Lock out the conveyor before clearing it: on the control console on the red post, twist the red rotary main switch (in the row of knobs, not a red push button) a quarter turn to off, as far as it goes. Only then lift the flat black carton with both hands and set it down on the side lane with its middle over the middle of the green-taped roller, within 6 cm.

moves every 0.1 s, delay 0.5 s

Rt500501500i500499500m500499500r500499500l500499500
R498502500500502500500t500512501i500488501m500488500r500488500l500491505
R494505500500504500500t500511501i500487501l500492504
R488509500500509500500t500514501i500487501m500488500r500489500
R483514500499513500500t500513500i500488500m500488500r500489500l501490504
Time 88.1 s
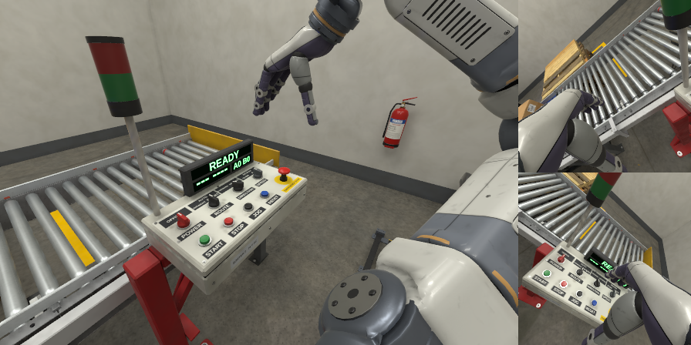C529 R511526345500600500421500561096t515488623i521606624m504606625r487607622l472604602e595522308 L415528297500600500579500439096t515512623i521394624m504394625r487393622l472396602e403507210 E448529

R478517500499517500500t500513500i500489500m500488500r500488500l500487502
R476519500499519500500t500512500i500490500m500488500r500488500l500487501
R475520500499519500500t500511500i500489500m500488500r500488500l500490500e483474494
R475521500499519500500t500510500i500488500m500488500r500488500l500490499e479479505
R475520501499520500500t500509500i500494500m500493500r500490500l500496500e477484514
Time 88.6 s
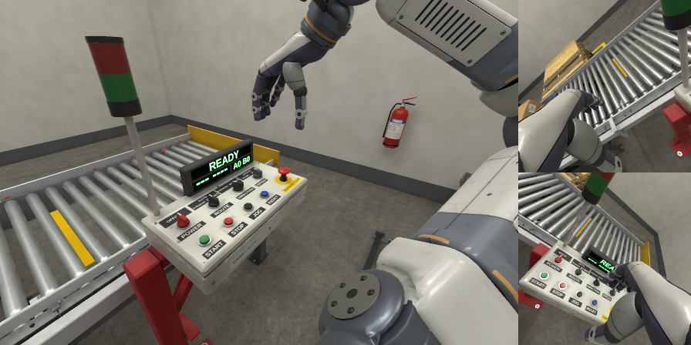C529 R507528345500600500427500568075t515502624i521591626m504593625r488594622l472594608e595520307 L415528297500600500579500439096t515512623i521394624m504394625r487393622l472396602e402507210 E448529

R475520501499520500500t500502500i500495500m500495500r500495500l500496500e474486517
R475520500499519500500t500503500m500497500r500497500l500498500e471486518
R475520500499519500500t500502499i500496499m500498499e469487518
R475520500499520500500t501510498i500494499m500497499e466487519
R475520500499520500500t500503500i500498500m500499500e463489519
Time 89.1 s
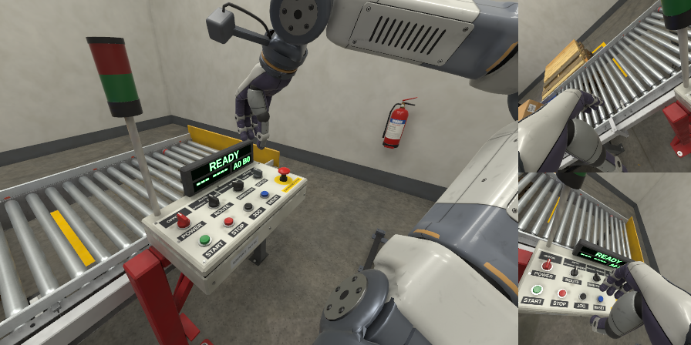C529 R495539345500600498453502588038t515520624i521572626m504574625r488574622l473575609e587509305 L415528297500600500579500439096t515512623i521394624m504394625r487393622l472396602e403507210 E448529

R475520501499520500500t500506499i500497499m500498500e461490519
R475520501499519500500t499496501i500503500m500501500e460493520
R475520500499519500500m500501500e458496520
R475520500499520500500e457500520
R476520500499520500500e457503519
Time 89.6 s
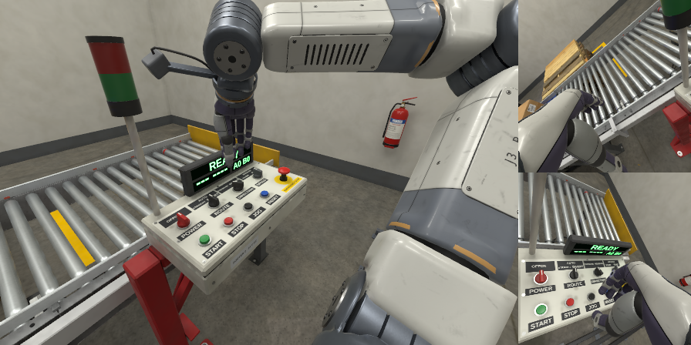C529 R482549345500600496486504599025t515527623i521566625m504569625r488570622l473572609e572501314 L415528297500600500579500439096t515512623i521394624m504394625r487393622l472396602e403507210 E448529

R475520501499520501500e457506519
R476521501499519501500e458510519
R476523501499518500500e460515520
R478527503499514500500e464517517
R480534506500509500500e469521518
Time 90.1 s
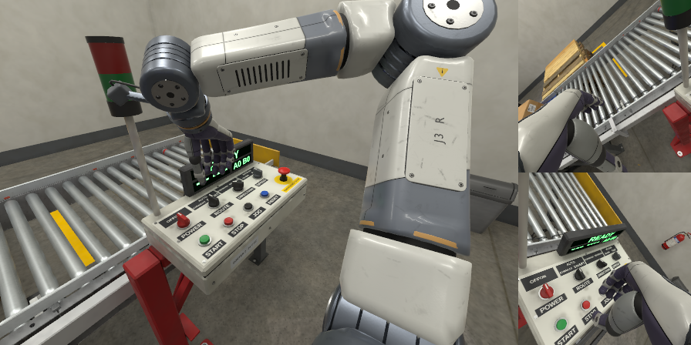C529 R470559345499600495520505598029t515525624i521569625m504569625r488570622l473572609e550498324 L415528297500600500579500439096t515512623i521394624m504394625r487393622l472396602e403507210 E448529

R484538508500505500500e476522518
R488540508e481520515
R492537506e486518512
R496532503e491520513
R498522501e496517511
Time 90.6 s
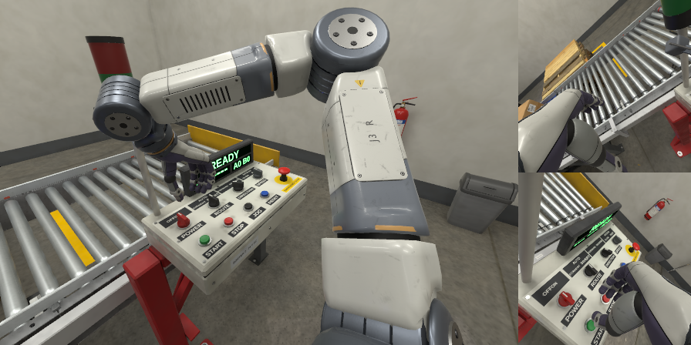C529 R458571346497600494548507587030t515524624i521569625m504569625r488570622l473572609e530504333 L415528297500600500579500439096t515512623i521394624m504394625r487393622l472396602e403507210 E448529

R500515501
R500507500
hold
R500500500
R500500500
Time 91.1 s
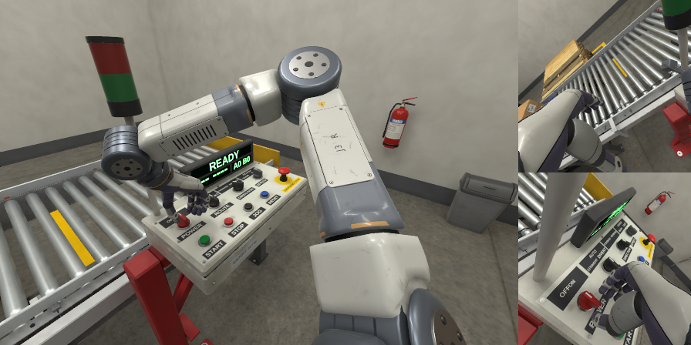C529 R453590349497600494551507586030t515524624i521569625m504569625r488570622l473572609e520514341 L415528297500600500579500439096t515512623i521394624m504394625r487393622l472396602e403507210 E448529

hold
Rt500505500i500497500m500496500r500495500l500495500
hold
Rt500505500i500496500m500496500r500494500l500495500
Rt500504500i500496500m500496500r500494500l500495500
Rt500504500m500496500r500494500l500495500
Rt500504500i500496500m500496500r500494500l500495500
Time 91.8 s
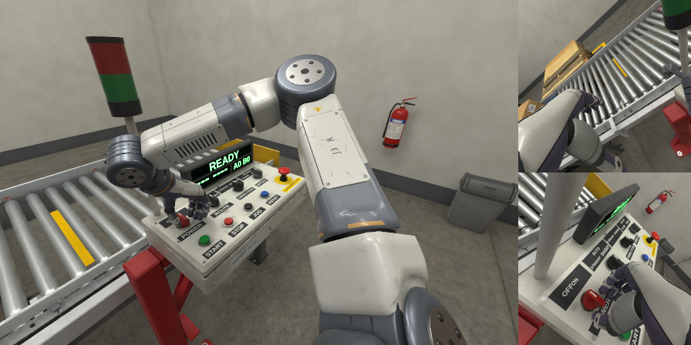C529 R453593349497600494551507586030t515525624i521569625m504569625r488570622l473572609e519517342 L415528297500600500579500439096t515512623i521394624m504394625r487393622l472396602e402507210 E448529

Rt500504500i500496500m500496500r500494500l500495500
Rt500504500i500496500m500496500r500494500l500495500
Rt500504500i500496500m500496500r500494500l500495500
Rt500499500i500496500m500496500l500495500
Rt500499500i500501500m500496500l500495500
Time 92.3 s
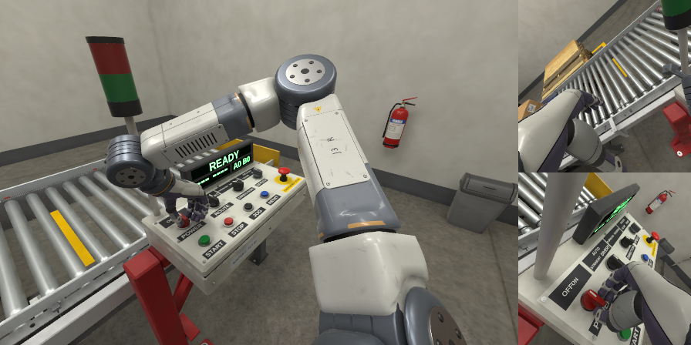C529 R453593349497600494551507586016t515532624i521563625m504563625r488560622l472563609e519517342 L415528297500600500579500439096t515512623i521394624m504394625r487393622l472396602e402507210 E448529

Rm500495500
Rt500502500i500498500m500500499l500499500
Rt501513496i500492498m500498498
Rt502518494i499490497m500497498
Rt502518493i499490496m500495498
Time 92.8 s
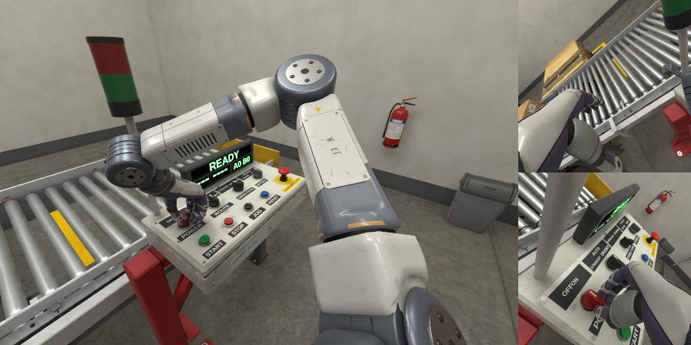C529 R453593349497600494551507586009t515534625i521559626m504557625r487552622l472556609e519517342 L415528297500600500579500439096t515512623i521394624m504394625r487393622l472396602e402507210 E448529

Rt502519493i499488496
Rt502522491i500486495m501494497
hold
Rt502524490i499485494m501494497l501499500
R500500500t502527488i498483493m500493497
Rt503530486i498481492m500492497
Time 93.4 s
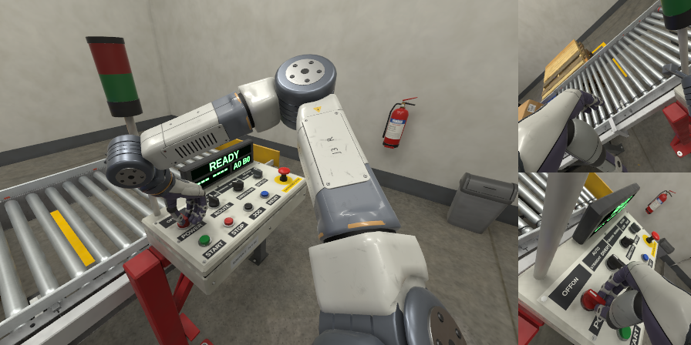C529 R453593349497600494551507586005t515537624i521558625m504555625r488551622l472554609e519517342 L415528297500600500579500439096t515512623i521394624m504394625r487393622l472396602e403507210 E448529

R500500501500499500500t503531485
R501500501500496500500i499480491
R501500502500491500500m501496498
R501500503500486500500i498479491m500498499
R500500503501482500500i496478490m500501500
R499499501501480500500t505528486i494476489m500497499r500498500l500499500
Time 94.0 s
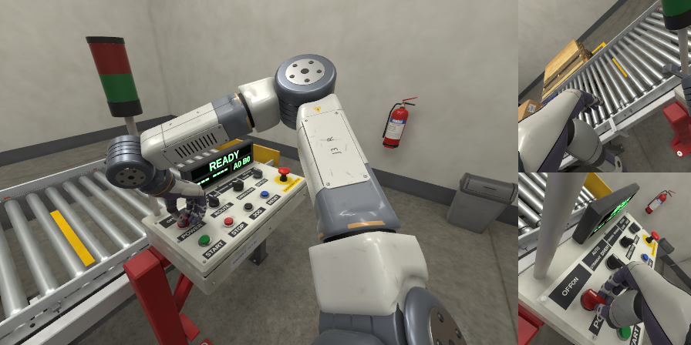C529 R453593349497600494551507586003t516538624i521558626m504553624r488551622l473553609e519517342 L415528297500600500579500439096t515512623i521394624m504394625r487393622l472396602e403507210 E448529

R499499500501479500500
R500499500501479500500t507526487m501495498
R500499501501480500500t508526487i498477490e519508505
R500499502500480500500i499476490m501497499
R499499502500480500500i497473488m500498499
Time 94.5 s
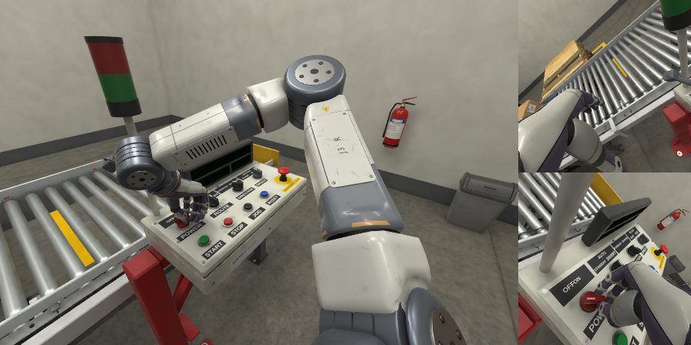C529 R453593350498600495532505595000t513543622i526559626m504551623r488551622l473553609e523517343 L415528297500600500579500439096t515512623i521394624m504394625r487393622l472396602e402507209 E448529

R498500501501480500500
R498500501501480500500
R498500502501480500500
R498500502501480500500t507527487i498472487m500498500l500499500
R498500502501480500500
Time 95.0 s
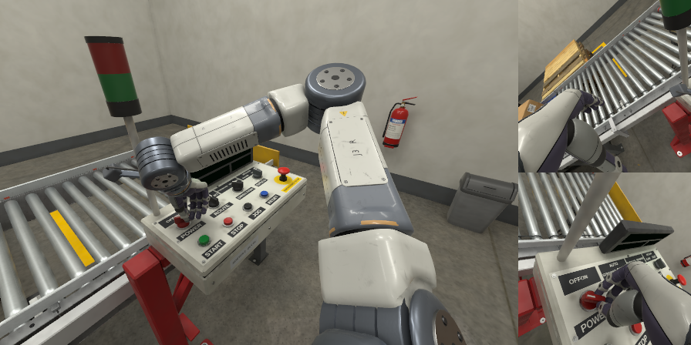C529 R453593351500600496496504600000t514542623i524560626m505550624r488550622l473552609e532520345 L415528297500600500579500439096t515512623i521394624m504394625r487393622l472396602e402507210 E448529

R498500502500480500500
R498500502500480500500
R498500502500480501500
R497500501501480501500
R497500501501480501500e515515502
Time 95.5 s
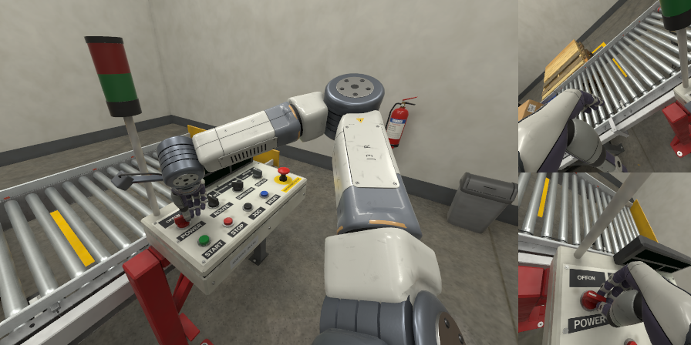C529 R453593352501600499462502592000t514541623i521560626m504549624r488549622l473551609e541524346 L415528297500600500579500439096t515512623i521394624m504394625r487393622l472396602e402507210 E448529

R497500500500480500500t508528486i498472487m501500499
R497500501500482500500
R497500500500489500500m500502501
hold
hold
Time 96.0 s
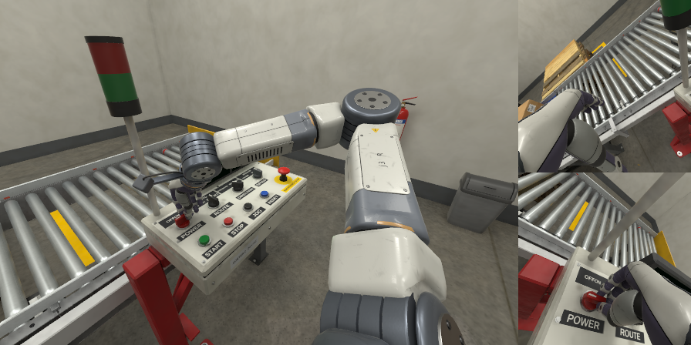C529 R452593353501600500432500574000t514541623i521560626m504549624r488549622l473551609e550530347 L415528297500600500579500439096t515512623i521394624m504394625r487393622l472396602e402507210 E448529

hold
Rt505528487i498474489 L498501499
Rt503514495i499486495m500501501 L495502497502499498500
Rt500499500i500501500m500501500 L491505494504498496500
R497500499500499500500t500498500i500502500m500503500r500503500l500503500 L485508489508497492500
R497500499t500496500i500504500m500505500r500505500l500505500 L480511485511496490500
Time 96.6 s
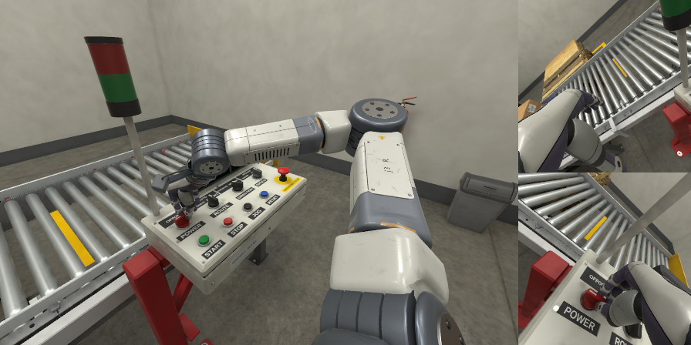C529 R452593353500600501419500559000t516540624i521560627m504548623r488549622l473551609e555534347 L415528297500600500579500439096t515512623i521394624m504394625r487393622l472396602e402507210 E448529

Rt500489500i500511500m500517502r500513500l499515500 L476513482513496488500
R497498499t500479499i499515498m500525502r500523500l499520501 L476514482514495487500
R498492499t500483500i499510499m500525502 L476514482514495487500
R499485499t500491500m500521500r500511500l501510500 L476515481513495487500e480528460
R503475497m500507501r500504500l501506499 L478516481513495487500
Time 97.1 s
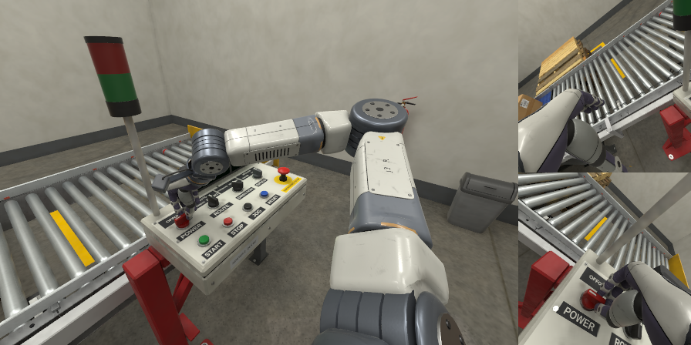C529 R452592353500600501418500558003t515537624i522562627m504548622r488551622l473552609e555534347 L412530295507599508581499442096t515512623i521394624m504394625r487393622l472396602e398509205 E448529

R507467495i500499500m500500501 L482517483512495488500
R514461490m500496501 L490524487509496489500
R520460485 L499531491504496490500
R526463480e520505494 L510540496499497491500
R531467478 L518546499495498492500
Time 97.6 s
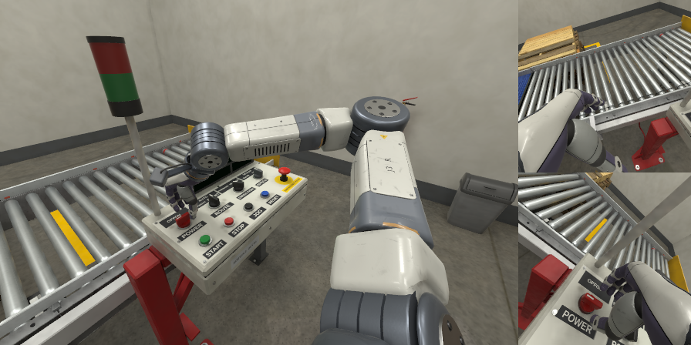C529 R452588353500600501418500558043t515518624i521575626m504578624r487574622l472574610e555534347 L401537286527591532585493448096t515512623i521394624m504394625r487393622l472396602e386523187 E448529

R533472476 L521549501494498492500
R531475476 L521546501494498493500e497511507
R524481481 L516535500495499495500e498507505
R516487487 L510523500496500497500
R508494494 L504511501
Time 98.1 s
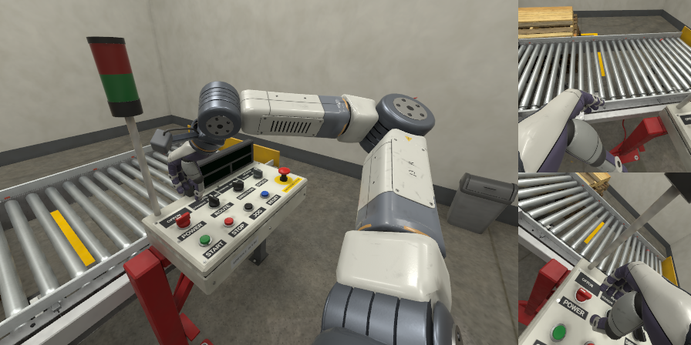C529 R461569346500600501418499558041t516519624i521574626m504575625r487575622l473577609e562532344 L400552282540581543586482453096t515512623i521394624m504394625r487393622l472396602e380537174 E448529

hold
L500501500
hold
hold
E505500
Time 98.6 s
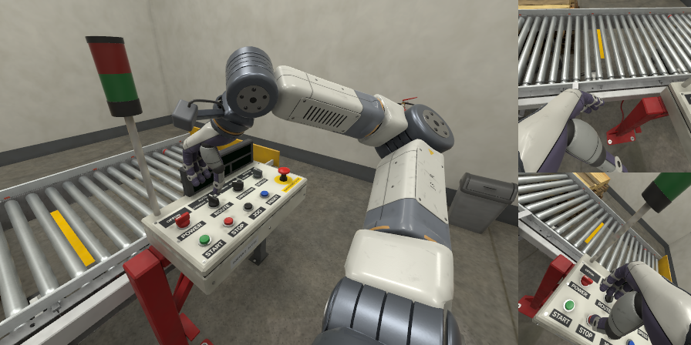C529 R473559337500600501418499558041t516519624i521574626m504575625r487575622l473577609e571537341 L408570282547581537585470457096t515512623i521394624m504394625r487393622l472396602e378542177 E448529

E519500
E541500
E568499
E595499
E619499
E640499
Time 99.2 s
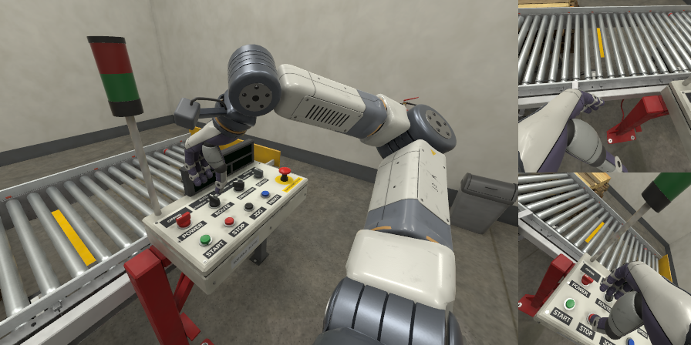C529 R475559337500600501419500559041t516519624i521574626m504575625r487575622l473577609e572537340 L409571283547581536585470456096t515512623i521394624m504394625r487393622l472396602e378542178 E448529

E657499
E669499
E676499
E679498
E677498
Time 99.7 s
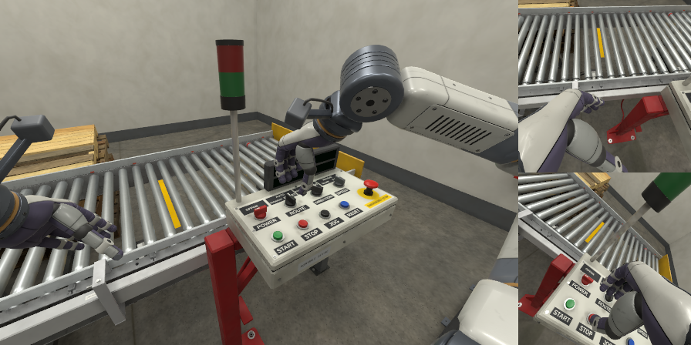C529 R525559337500600500451500587041t516519624i521574626m504575625r487575622l473577609e615537298 L443571315558581513558470424096t515512623i521394624m504394625r487393622l472396602e370542234 E473529

E669498
E655499
E638499
E617499
E592499
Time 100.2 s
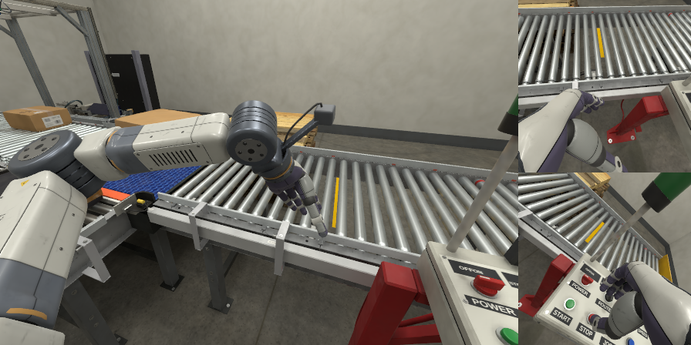C529 R605559272501600500540500592041t516519624i521574626m504575625r487575622l473577609e630537178 L538571324545581462475470408096t515512623i521394624m504394625r487393622l472396602e429542332 E526528

E565500
hold
hold
hold
hold
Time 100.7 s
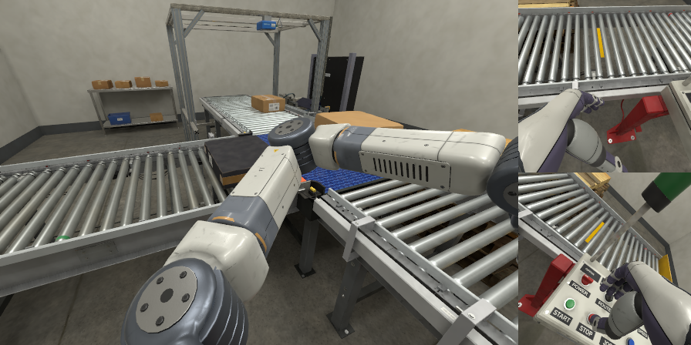C528 R610559184500600500593500538041t516519624i521574626m504575625r487575622l473577609e561537099 L598571268506581441418470451096t515512623i521394624m504394625r487393622l472396602e525542350 E570528

hold
hold
hold
Lt501500500i500499500
Lt520488503i501493497m500496500r500499500
Lt550458495i502483492m500486497r499491497l499498499
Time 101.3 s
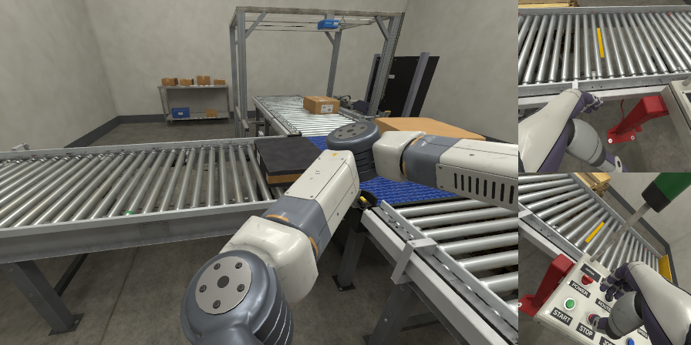C528 R601559166500600499598500521041t516519624i521574626m504575625r487575622l473577609e539537091 L604571250496581441411470466096t515512623i521394624m504394625r487393622l472396602e547542343 E580528

Lt559429477i504468479m500466488r498484494l495492495
Lt535411458i505470478m500466485r496471483l491486489
Lt495421455m500471482l490485486
Lt478451471r497485489l493490490
Lt480479489i501495495m501491491r498490491
Lt490494498r499493493l498497496
Rt500501500i500501500 Lt495498499i500497496l499498497
Rt518504501i501514500m500506502r500502500 Li500497496l500498497
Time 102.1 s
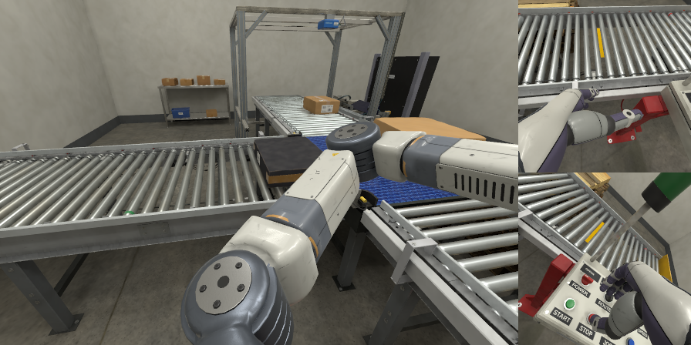C528 R601559166500600499598500521041t516519624i521574626m504575625r487575622l473577609e539537091 L604571250496581441411470466066t580446603i525368609m504363616r485376615l467389598e547542343 E580528

Rt541528492i502532496m500527503r499512501l498505499 Li500498497
Rt551549476i504552483m500548497r498536498l495516497
Rt534565460i505548478m500561483r496552488l491532488
Rt503561456i504535477m500546480r496554476l491535482 Lt500499500
Rt486540471i502517487l494525484
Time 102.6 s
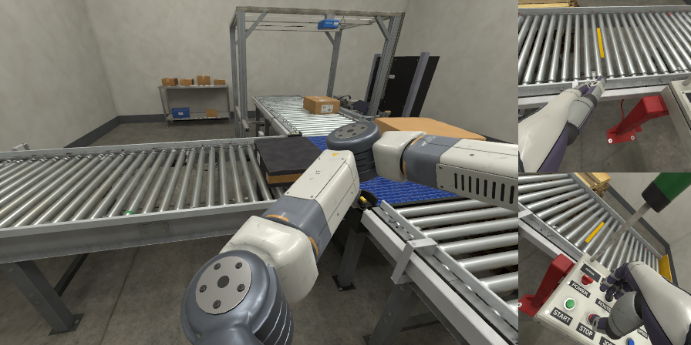C528 R601559166500600499598500521041t516519624i521574626m504575625r487575622l473577609e539537091 L604571250496581441411470466030t556397575i527358599m505346602r482356598l460379588e547542343 E580528

Rt485520485i501508492m500510491r499515488
Rt493506497i500503496m500508492r500505494l498507493
Rt497502499l498505495 Lt501500500
Rt498500501i500499500r500502498 Ll499498497 B500502504
Rt498501500i500499500 B500506511
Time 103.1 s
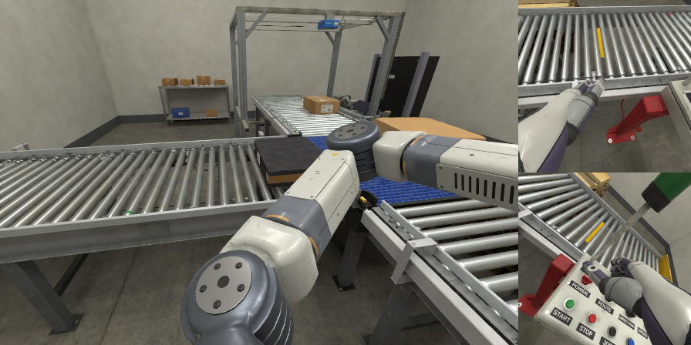C528 R601559166500600499598500521038t572584588i526635605m504639615r484628612l464607599e539537091 L604571250496581441411470466030t555396574i527356596m505346602r482355598l461379588e547542343 E580528

Ri501503496 B500511519
Ri501505494l500500499 B500516527
Rt501500500 Lt499500500 B501520534
R499500502 B501524541
Rt499500500 B502528547
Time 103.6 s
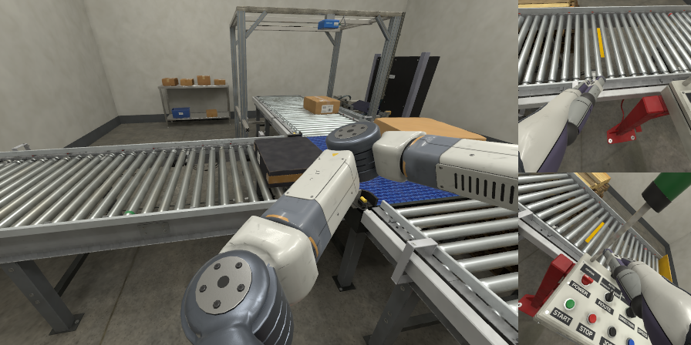C528 R601559166500600500598500521028t557603574i526640601m504653602r483645597l460623586e539537091 L604571250496581441411470466030t557396574i527356596m505346602r482355598l461379588e547543344 E580528

Rt497501500 B504533553
Rl500500501 B505537559
Rt499501500 B508542565
Rt502499500 B511545569
B514548572
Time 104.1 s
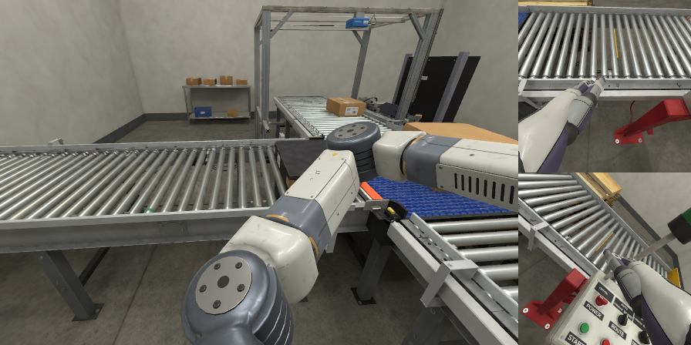C528 R601559166500600500598500521028t557604574i527640601m504653602r483645598l460623585e539537091 L604571250496581441411470466030t555396574i527356596m505346602r482355598l461379588e547542344 E580528

Rt498501500l500500499 B517550576
Rt499501500 B521552580
Rl500500499 B526553583
Ri500499500 L500500501 B530553585
Rt501499500i500503496 B533551585
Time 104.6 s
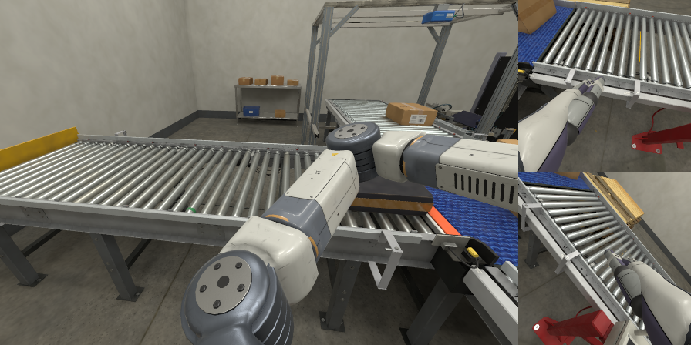C528 R601559166500600499598500521028t555604574i527641601m504653602r483645598l460623585e539537091 L604571250496581441411470466030t555396574i527356596m505346602r482355598l461379588e547542344 E580528

B536550585
B539547584
B542544585
B543539583
Rt500501500i500499500 B542534579
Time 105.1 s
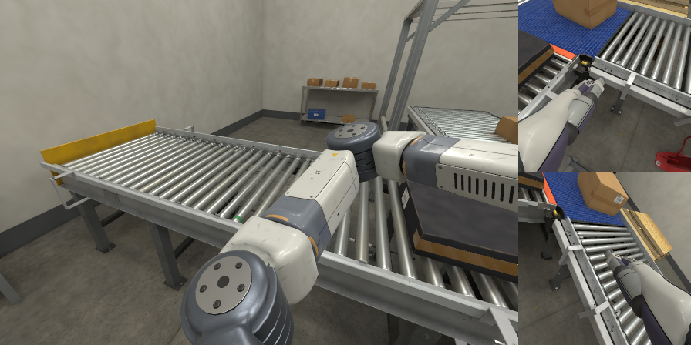C528 R601559166500600499598500521027t555604574i527640601m504653602r483645598l460623585e539537091 L604571250496581441411470466030t555396574i527356596m505346602r482355598l461379588e547542343 E580528

Ri500503496 B542531576
L497498498500500500500 B542526573
B539521568
B536518564
Ri500499500 B534515559
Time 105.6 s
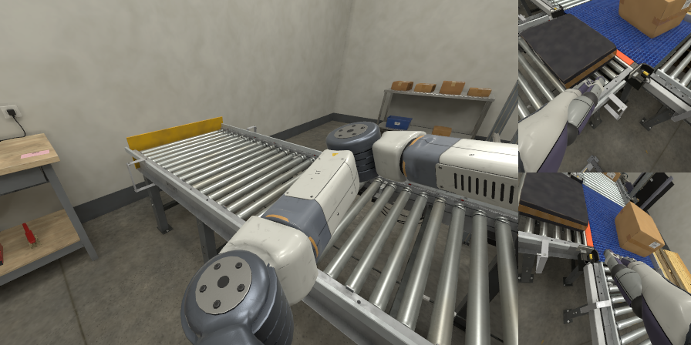C528 R601559165500600499598500521029t556603574i526641601m504653602r483645598l460623585e539537090 L604571250496580441411470466030t555396574i527356596m505346602r482355598l461379588e547542343 E580528

Ri501503496 B530511552
B526508546
B523506541
B519505533
B514503526
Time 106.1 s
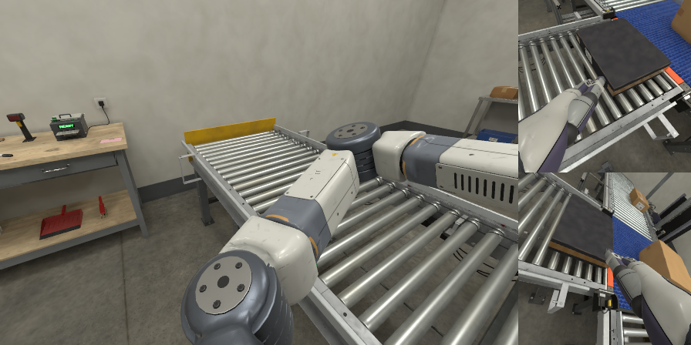C528 R601559166500600499598500521028t556604574i526641600m504653602r483645598l460623585e539537090 L604571250496580441411470466030t555396574i527356596m505346602r482355598l461379588e546542343 E580528

Ri500499500 B510502518
Ri500503496 B506501511
Ri500503496
L500500499
hold
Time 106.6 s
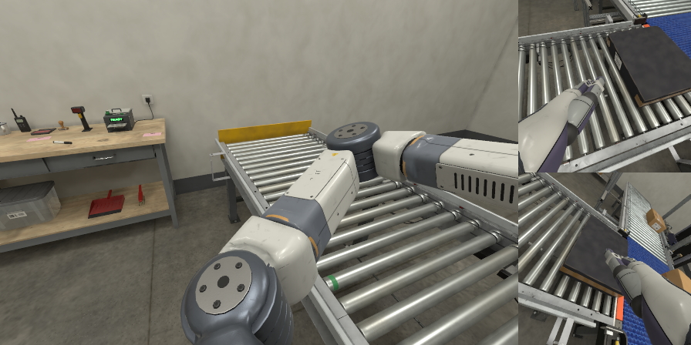C528 R601559166500600499598500521028t556604574i527641600m504653602r483645598l460623585e539537091 L604571250496580441411470466030t555396574i527356596m505346602r482355598l460379588e547542343 E580528

hold
hold
hold
hold
hold
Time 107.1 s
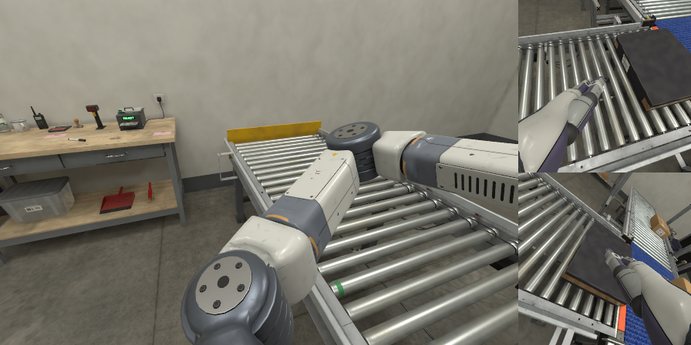C528 R601559166500600499598500521028t556604574i526640601m504653602r483645598l460623585e539537091 L604571250496580441411470466030t555396574i527356596m505346602r482355598l460379588e547542343 E580528

Ll500498497 E497500
E483501
E458503
E427506
E396508
E370510
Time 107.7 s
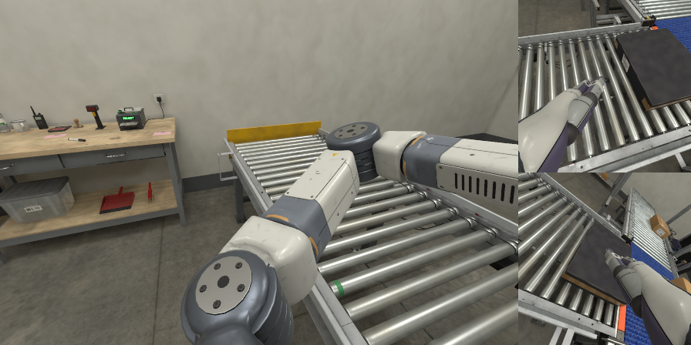C528 R601559166500600500598500521028t556604574i526640601m504653602r483645598l460623585e539537091 L604571250496580441411470466030t555396574i527356596m505346602r482355598l460379587e547543343 E580528

E351511
E340513
E338513
E345512
E359511
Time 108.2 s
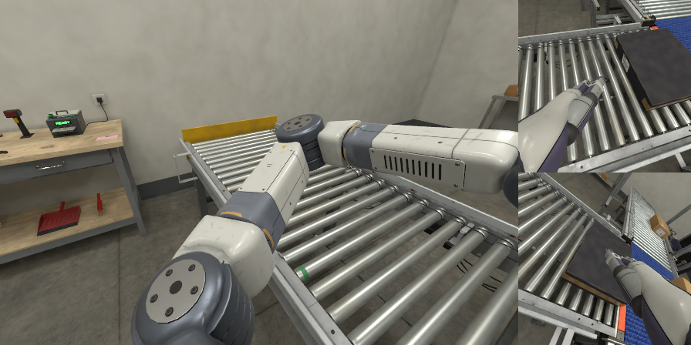C529 R612559193500600500589500545028t556604574i526640601m504653602r483645598l460623585e571537105 L594570276511580442422470445030t555396574i527356596m505346602r482355598l461379588e515542351 E565529

E382509
E411507
E445504
hold
hold
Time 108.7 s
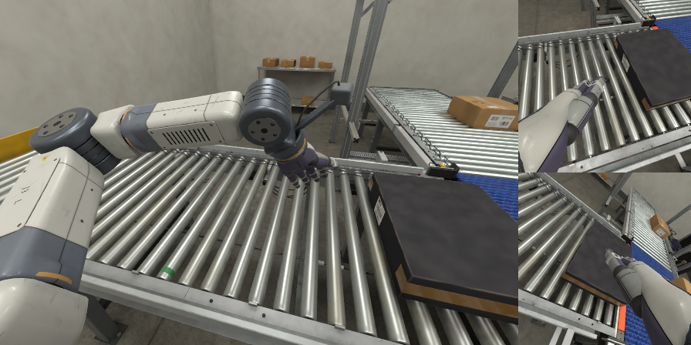C533 R598557285501600500527500596028t556604574i526640601m504653602r483645598l460623585e635535195 L525569329550580468488470405030t555396574i527356596m505346602r482355598l461379588e416540322 E518533

hold
hold
hold
hold
hold
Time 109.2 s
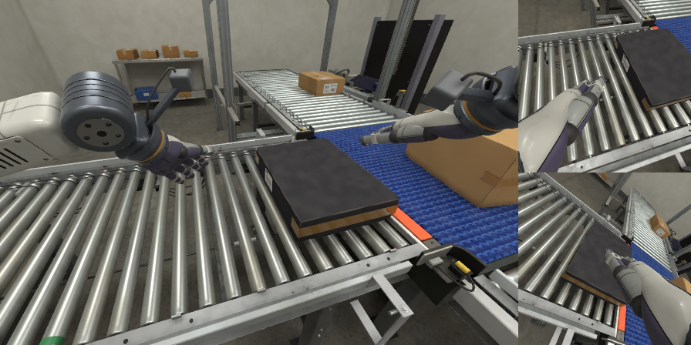C535 R560556323501600500482500598028t556604574i526640601m504653602r483645598l460623585e633534259 L475568329559580494531470410030t555396574i527356596m505346602r482355598l461379587e380539274 E492535

R500502500 L500503500
R500508500e500508500 L500508500e500508500
R500515500e500515500 L500515500e500515500
R500521500e500521500 L500521500e500521500
R500525501e501523500 L500524501e500523500
R500527500e501525500 L500527500e499524500
R500523500e500523500 L500523500e500522500
R500522500e500522500 L500522500e500522500
